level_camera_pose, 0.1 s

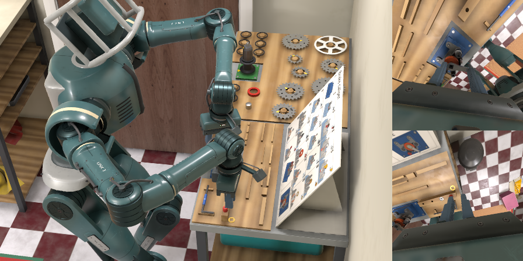R 25 1317 1177, 0 100 0, -25 0 -97, 17. L -1 1343 1423, -8 100 5, -97 -7 -25, 50. Base. Camera 1428, -3 67 74, 100 5 0
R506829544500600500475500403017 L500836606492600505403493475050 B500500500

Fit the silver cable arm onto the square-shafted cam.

L500836606496600503403497474041
